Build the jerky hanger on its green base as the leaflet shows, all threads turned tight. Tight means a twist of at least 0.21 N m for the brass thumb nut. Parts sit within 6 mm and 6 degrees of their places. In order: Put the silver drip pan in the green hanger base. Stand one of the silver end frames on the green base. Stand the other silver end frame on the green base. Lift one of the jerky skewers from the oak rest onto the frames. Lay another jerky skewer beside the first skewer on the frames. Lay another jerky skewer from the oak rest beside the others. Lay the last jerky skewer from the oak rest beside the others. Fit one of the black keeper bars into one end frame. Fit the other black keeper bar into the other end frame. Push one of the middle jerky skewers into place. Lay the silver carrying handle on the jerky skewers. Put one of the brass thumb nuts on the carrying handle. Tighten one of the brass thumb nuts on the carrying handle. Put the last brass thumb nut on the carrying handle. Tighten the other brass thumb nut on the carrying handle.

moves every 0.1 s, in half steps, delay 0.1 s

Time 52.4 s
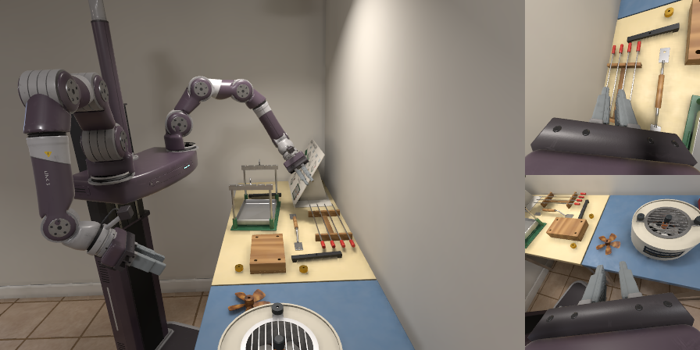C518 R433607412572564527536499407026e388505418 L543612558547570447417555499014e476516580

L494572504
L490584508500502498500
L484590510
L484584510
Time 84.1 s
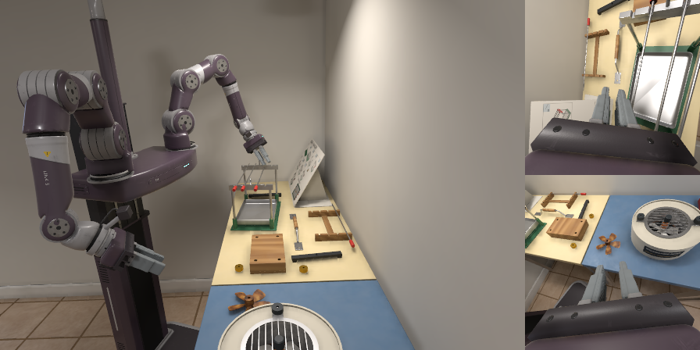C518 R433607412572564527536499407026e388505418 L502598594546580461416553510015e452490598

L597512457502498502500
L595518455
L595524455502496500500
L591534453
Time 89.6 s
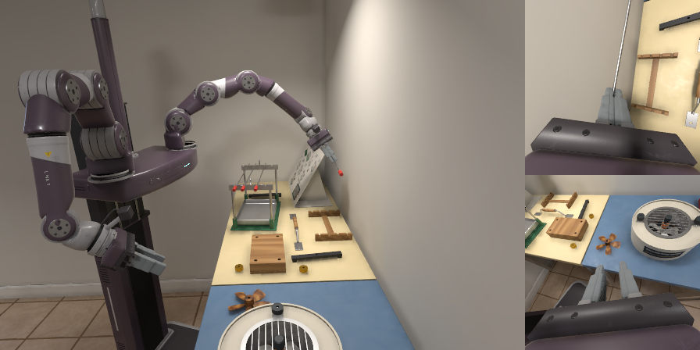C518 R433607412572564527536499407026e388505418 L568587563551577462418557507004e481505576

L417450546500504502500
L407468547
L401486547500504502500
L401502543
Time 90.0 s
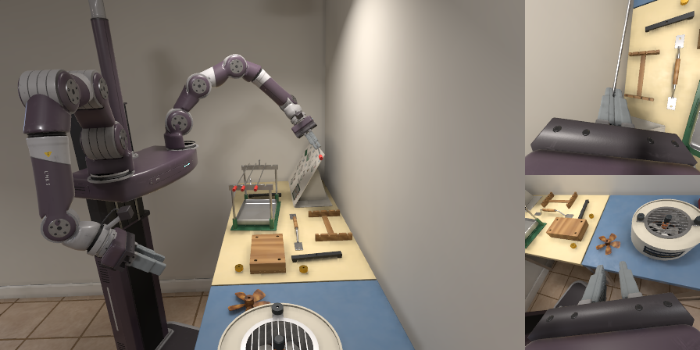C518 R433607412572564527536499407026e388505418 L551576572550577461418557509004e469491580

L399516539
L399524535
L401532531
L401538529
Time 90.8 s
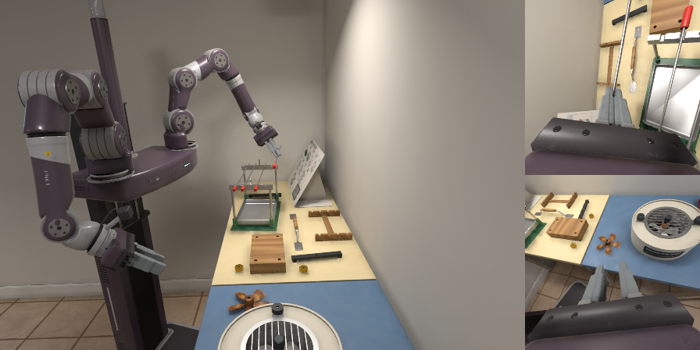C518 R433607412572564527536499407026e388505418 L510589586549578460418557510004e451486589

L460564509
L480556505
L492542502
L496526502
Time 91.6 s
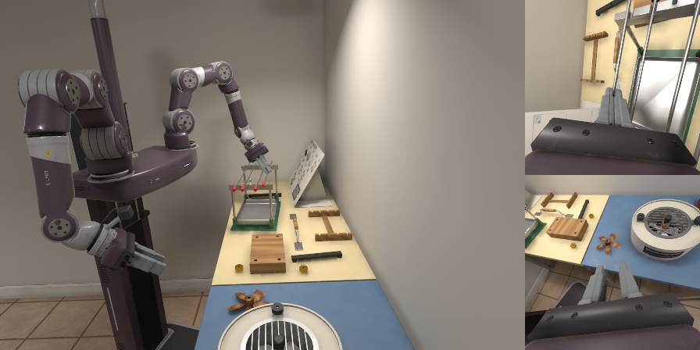C518 R433607412572564527536499407026e388505418 L501606588548578460418556510004e453497596

hold
hold
hold
L498506504
L498512508
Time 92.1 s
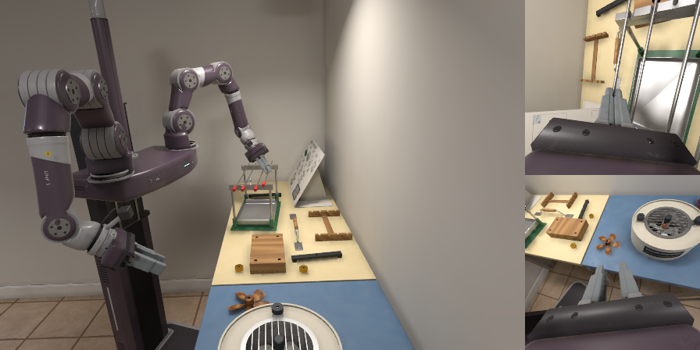C518 R433607412572564527536499407026e388505418 L501606588548578460418556509004e453497596

L500512506
L500508504502498500500
L498506502
L498504500
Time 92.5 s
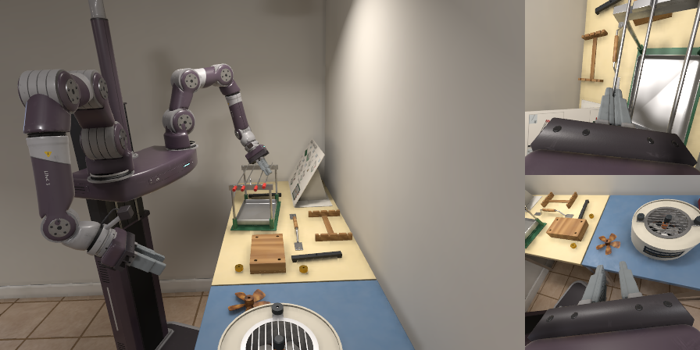C518 R433607412572564527536499407026e388505418 L501609589548578460418556509004e454499597

L498504500
L498506500
L498506500498500500500
hold
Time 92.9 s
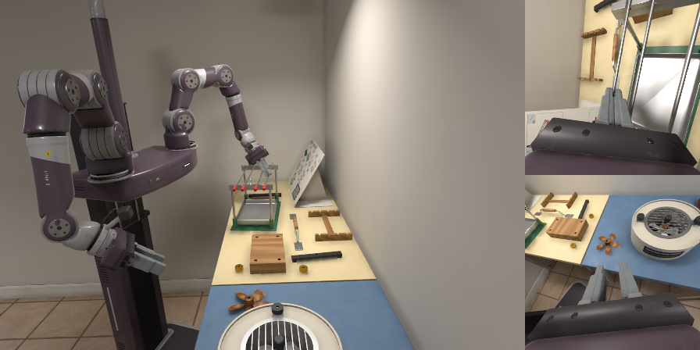C518 R433607412572564527536499407026e388505418 L501610589548578461418556510004e454500598

hold
L498500500498500500511
hold
hold
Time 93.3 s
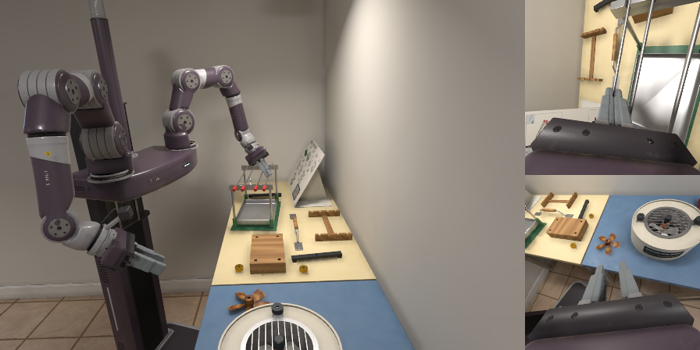C518 R433607412572564527536499407026e388505418 L501611589549578461418556510014e454501598

hold
L498496502
L490484508
L482468517500500500525
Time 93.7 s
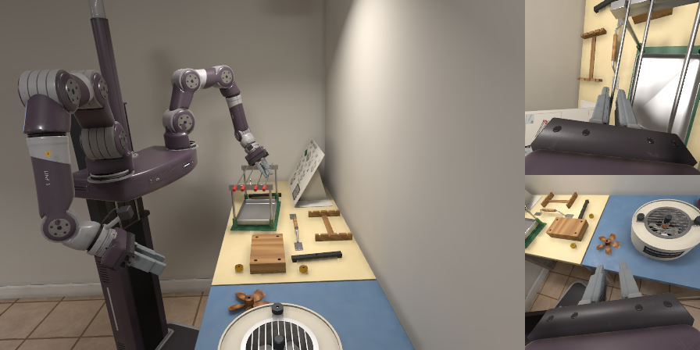C518 R433607412572564527536499407026e388505418 L501610589548578460418556509015e454501598

L485456534
L492452554
L500458568
L508470576498496502500
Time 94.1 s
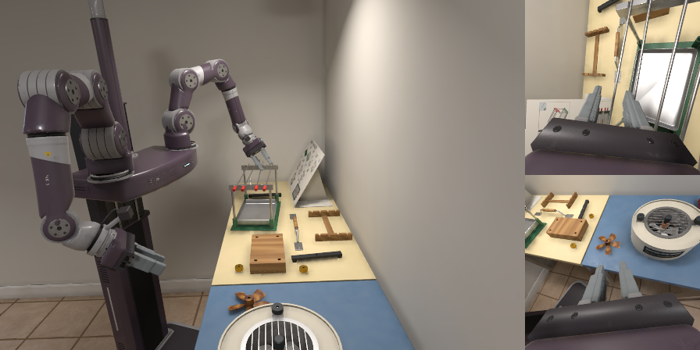C518 R433607412572564527536499407026e388505418 L499601598549578460418556509040e449495600

L514480576492480504500
L514488572484462508500
L514492570480452511500
L512494572478448511500
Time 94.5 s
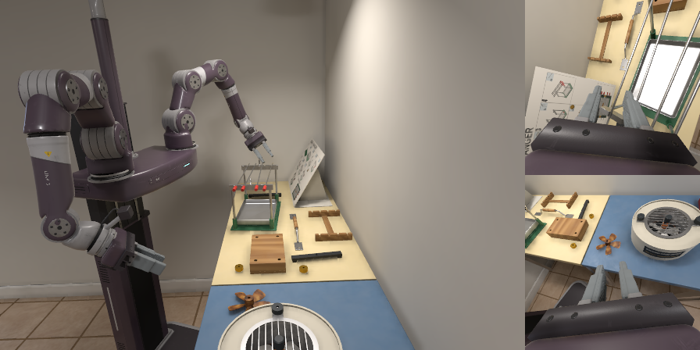C518 R433607412572564527536499407026e388505418 L501597614552577463415552489040e448494606

L512500578478448509500
L512506584478448507500
L512514586478450507500
L510520584480454507500
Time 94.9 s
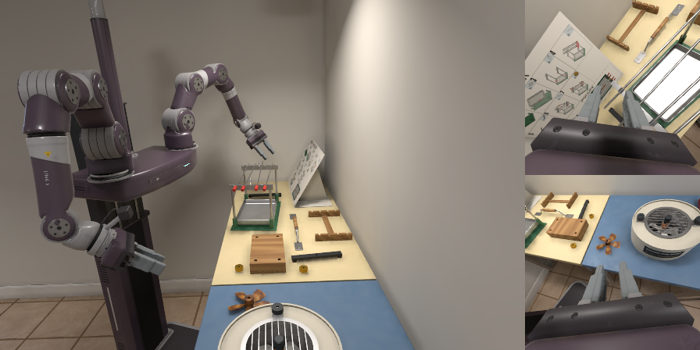C518 R433607412572564527536499407026e388505418 L504598631560575472424541450040e447498614

L506532578482456505500
L500544572482456503500
L494556562480456503500
L488564552480456503500
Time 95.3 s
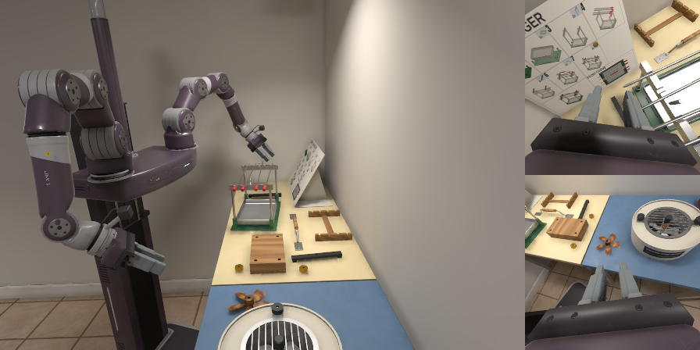C518 R433607412572564527536499407026e388505418 L505606647565574480444529422040e446507622

L483570545478454501500
L483574539478452501500
L479574535478452501500
L471570529478454499500
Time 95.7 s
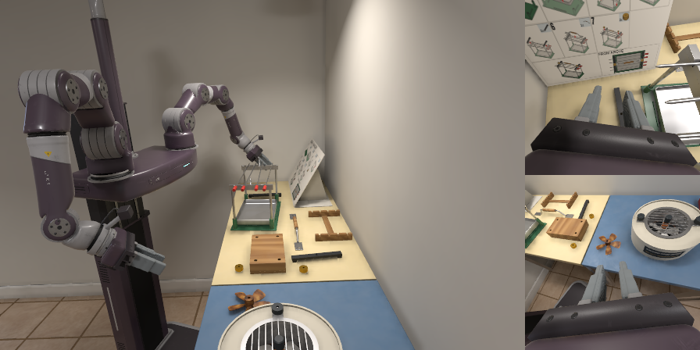C518 R433607413572564527536499407026e388505418 L502621657569572490473512405040e445521629

L456568517482462499500
L450564503488472500500
Re500500502 L459562483494484500500e486538514
L475560465
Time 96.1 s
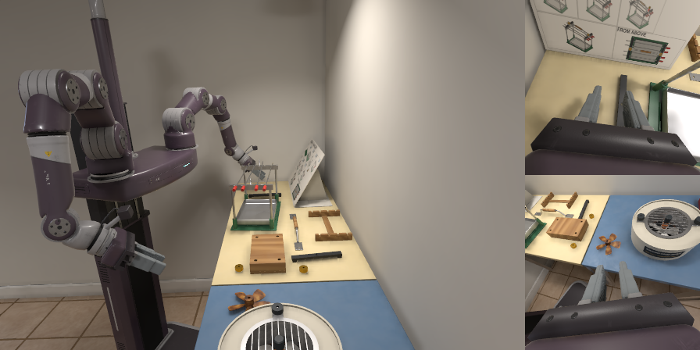C518 R433607413572564527536499407026e388505418 L493636660571571498497500400040e440532633

L493552456
L505540458
L509530472
L508522488
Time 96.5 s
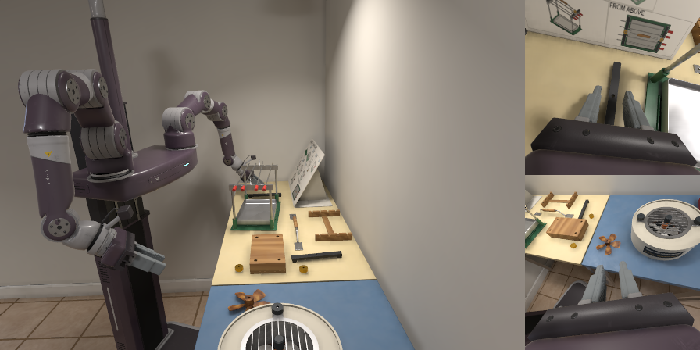C518 R433607412572564527536499407026e388505418 L492646652571571499498500400040e441540633

L504512498
hold
hold
hold
hold
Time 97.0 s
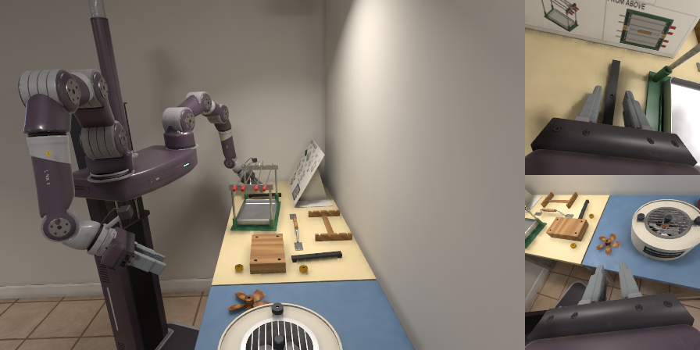C518 R433607412572564527536499407026e388505418 L493649651571571499498500400040e442543632

hold
hold
hold
L500498498
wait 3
L508512500
L514524500
L516532498
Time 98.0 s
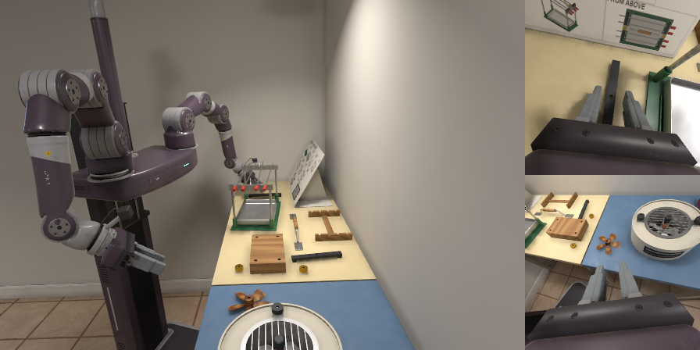C518 R433607412572564527536499407026e388505418 L494650651571571499498500400040e443544632

L514534498
L510526498
L506514500500500498500
L502508500
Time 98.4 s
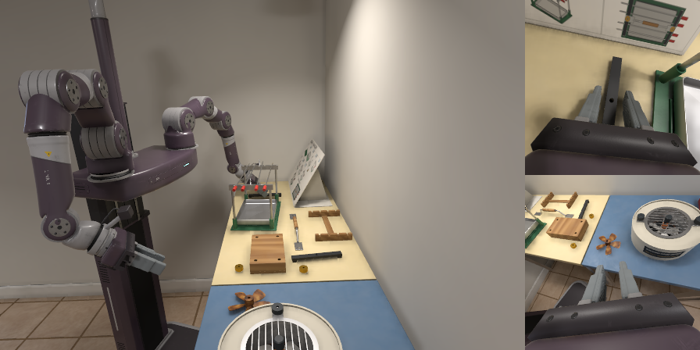C518 R433607412572564527536499407026e388505418 L497657651571571498498500400040e445551631

L500502500500500500500
hold
hold
L500502500500500500460
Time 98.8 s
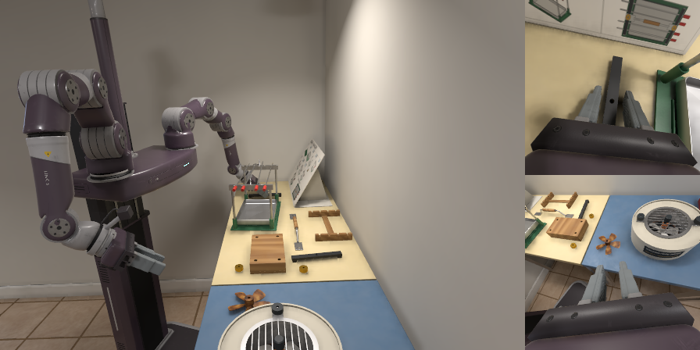C518 R433607412572564527536499407026e388505418 L498658651571570498498500400039e445552631

hold
hold
hold
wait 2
L500482496
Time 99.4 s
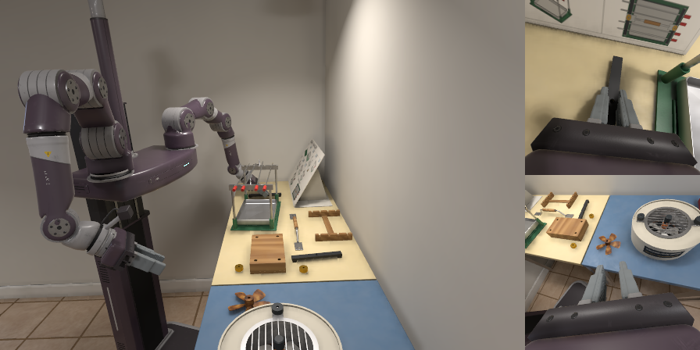C518 R433607412572564527536499407026e388505418 L498658651571570498498500400018e445553631

L504462500
L516442512500502500500
L533432521
L553436536500504500500
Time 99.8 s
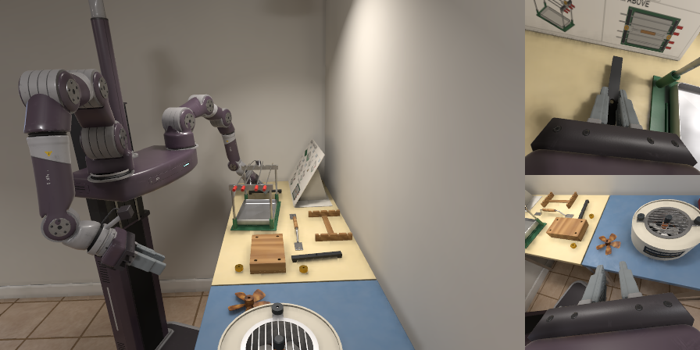C518 R433607412572564527536499407026e388505418 L499651652571570498498500400018e446546631

L569444546500506500500
L575442542
L569432528500504500500
L544416503500504500500
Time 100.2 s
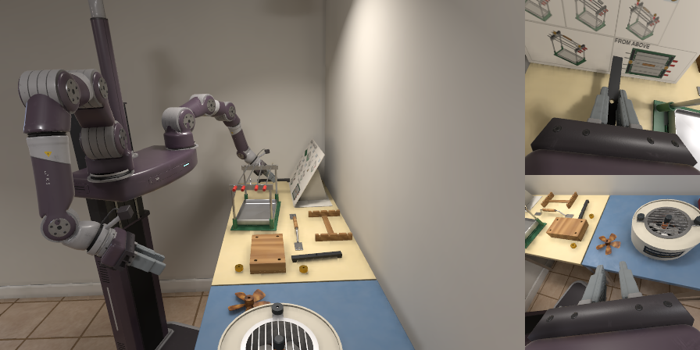C518 R433607412572564527536499407026e388505418 L513638660571571496494499400018e452539631

L515404478500504498500
L493402458500506498500
L478408447498506500500
L468412441498506500500
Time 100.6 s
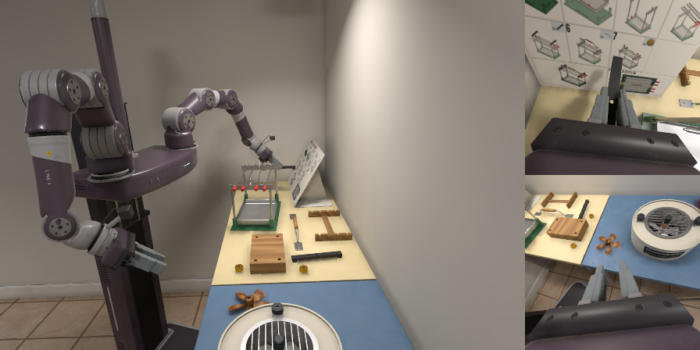C518 R433607412572564527536499407026e388505418 L518619657571570494492500400018e454523627

L460420439
L454426435
L450432433
L446436430
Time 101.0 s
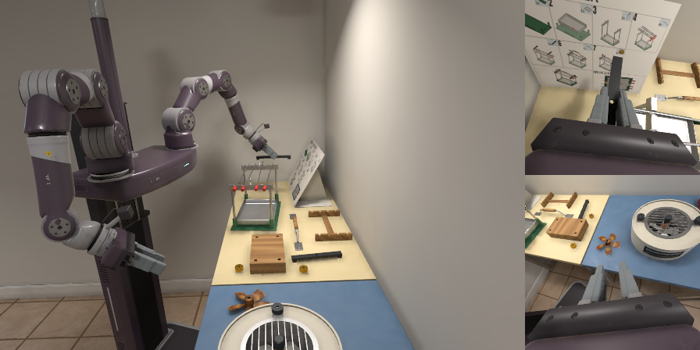C518 R433607412572564527536499407026e388505418 L510602645571570493490500401018e449503619

L442444430
L442462432
L446482436
L461510453
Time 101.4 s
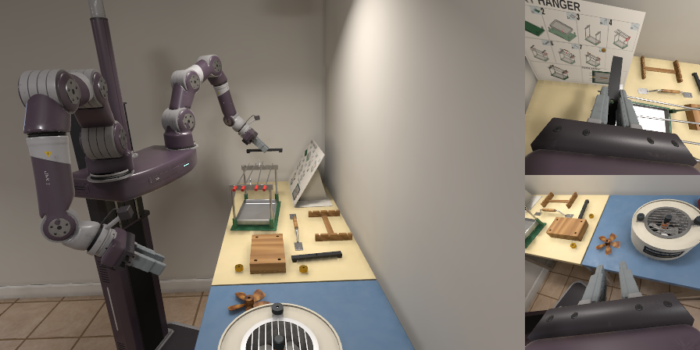C518 R433607412572564527536499407026e388505418 L499590630571570493490500401018e440488608

L477532475
L490536490
L496526498
L498514498500500502500
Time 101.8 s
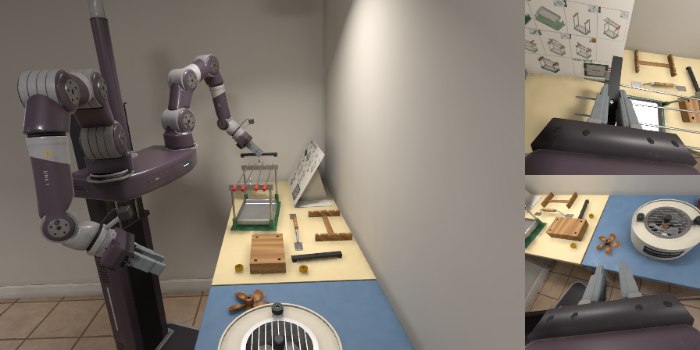C518 R433607412572564527536499407026e388505418 L493595623571570492489499401018e439489608

hold
hold
L498498500
hold
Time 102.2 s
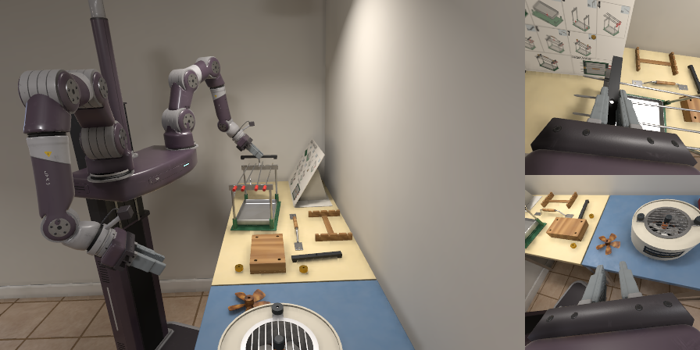C518 R433607412572564527536499407026e388505418 L493596623570571492489499401018e440491609

hold
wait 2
L500500502
L498502506
L498504510502502500500
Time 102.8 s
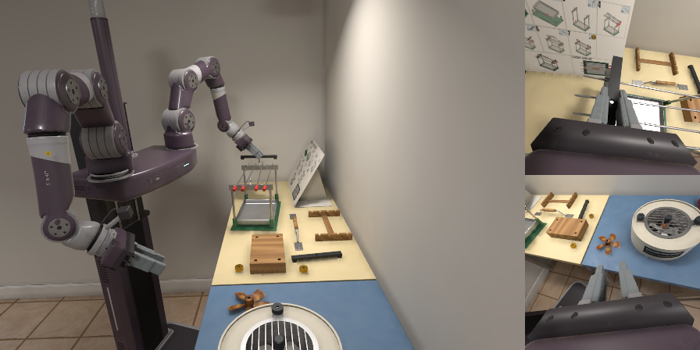C518 R433607412572564527536499407026e388505418 L493597623570571492489499401018e440491609

L500504512
L500504512502500500500
L498504510502500500500
L498504506502500500500
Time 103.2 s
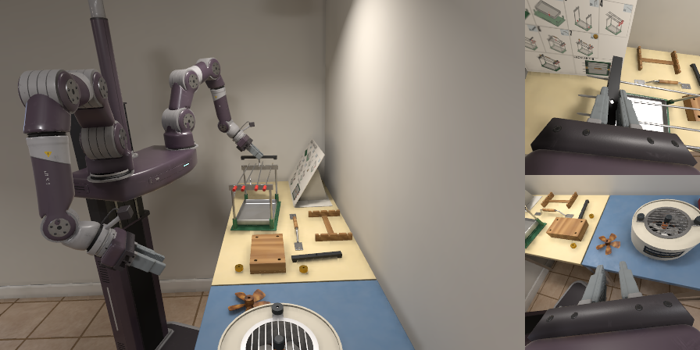C518 R433607412572564527536499407026e388505418 L493598626570571492488500401018e440492610

L500504504
L500506500
L500506500
L500506500
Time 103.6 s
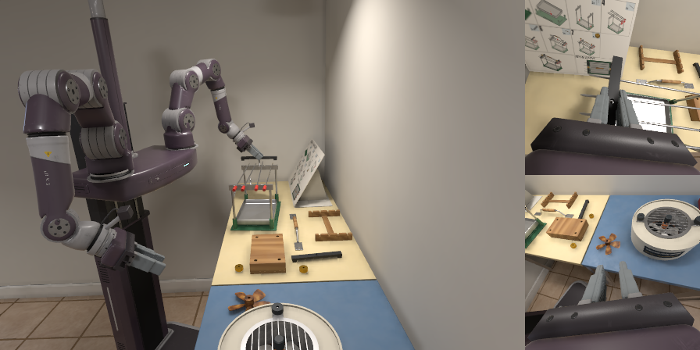C518 R433607412572564527536499407026e388505418 L493599627570571492488501401018e440493611

L498506500
L498504500
L498504500
L500504500
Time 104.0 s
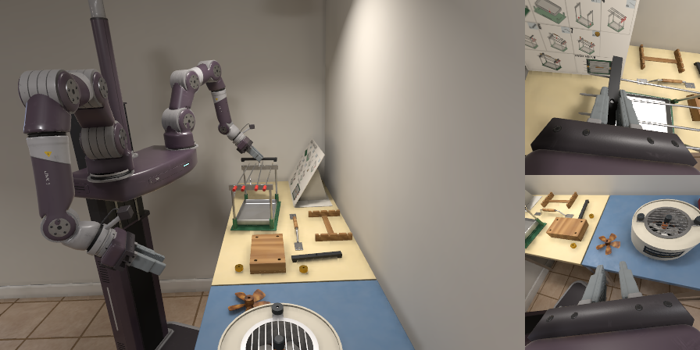C518 R433607412572564527536499407026e388505418 L493601627570571492488501401018e440494612

L500508500
L500510500
L498510500
L498510498
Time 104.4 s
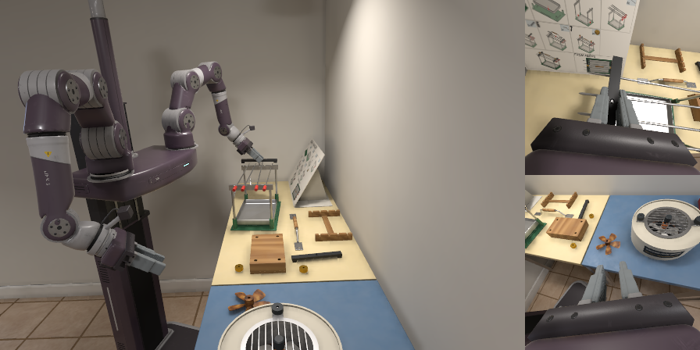C518 R433607412572564527536499407026e388505418 L493602627570571492488501401018e441496613

L498510498
L500510500
L500510500
L500510500
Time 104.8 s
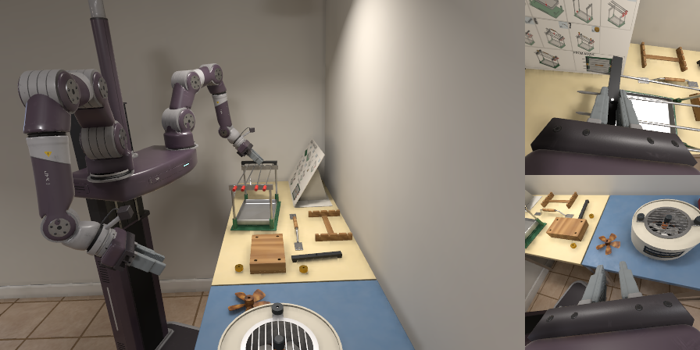C518 R433607412572564527536499407026e388505418 L493605626570571492488501401018e441498614

L498508500
L498506500
hold
L500498500500500500500
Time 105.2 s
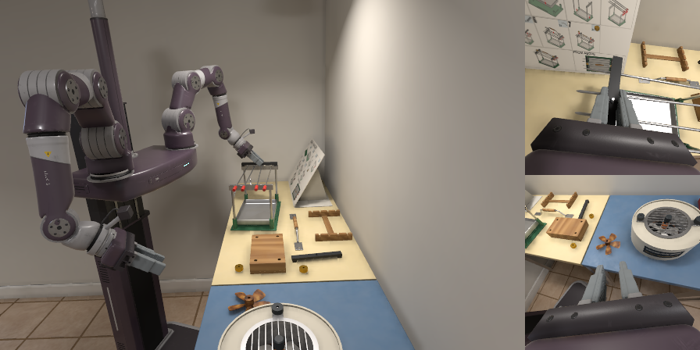C518 R433607412572564527536499407026e388505418 L493606627571570492488501401018e442500614

L500500500500500502500
hold
hold
hold
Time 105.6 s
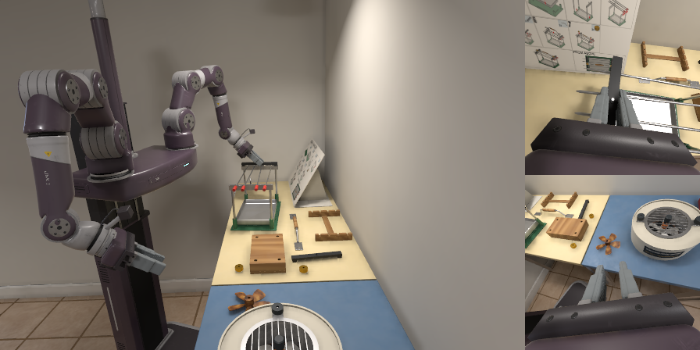C518 R433607412572564527536499407026e388505418 L493606627570571492488501401018e442499614

hold
L498500500500500500513
hold
hold
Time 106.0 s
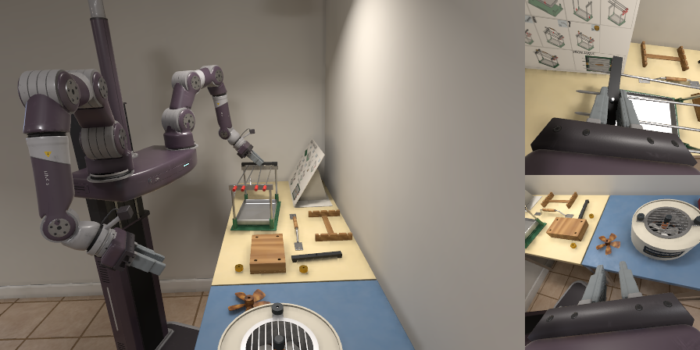C518 R433607412572564527536499407026e388505418 L493606626570571492488501401031e441499614

L496488500
L488470500500500500509
L482446501500500502500
L480426499498500504500
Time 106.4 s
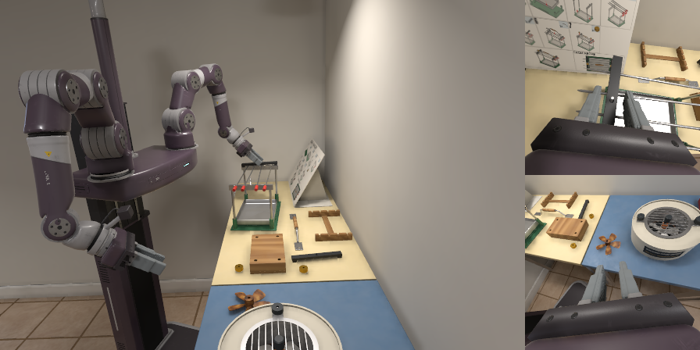C518 R433607412572564527536499407026e388505418 L492604627570571493488501401040e440497613

L504430484496502506500
L543452461496504510500
L570476440496504512500
L578494426496504514500
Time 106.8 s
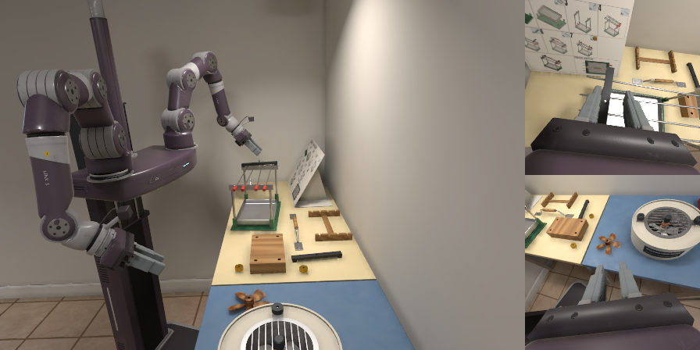C518 R433607412572564527536499407026e388505418 L493590623567574491487499401040e439485605

L572504420496502514500
L562506414498502514500
L553504410498502514500
L547506407500500514500
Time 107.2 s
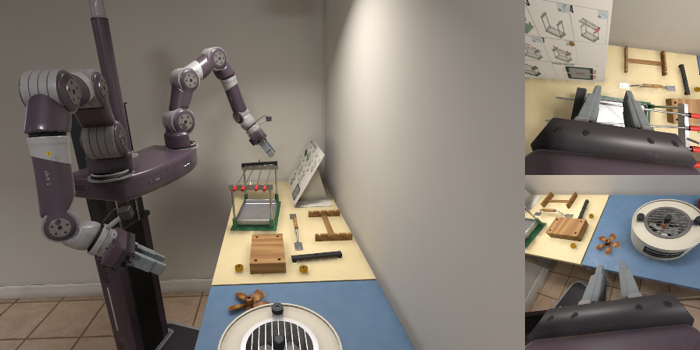C518 R433607412572564527536499407026e388505418 L509591606558581488486496401040e450483593

L543508405500498512500
L541508403502498510500
L537510403504498510500
L533512401504498510500
